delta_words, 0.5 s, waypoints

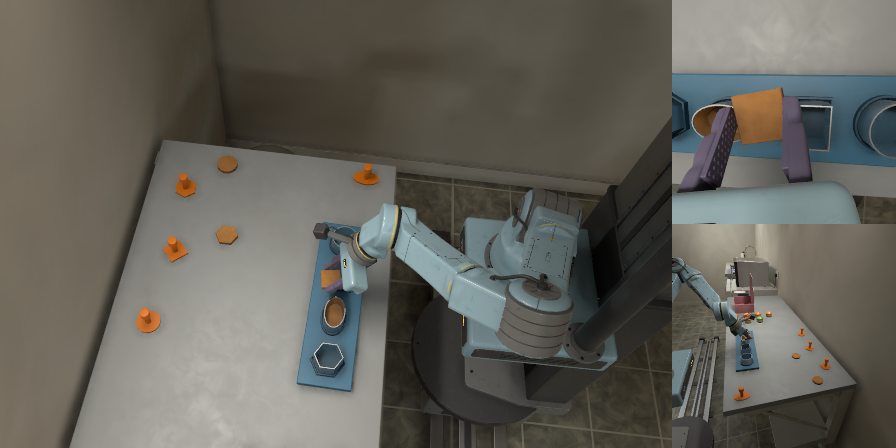R 60 1179 613, -58 82 -3, -7 -1 100, 39. Base. Camera 1276, 5 85 52, 100 -6 0

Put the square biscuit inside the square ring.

R right 27 down 18 away 35 cw 11 close 6
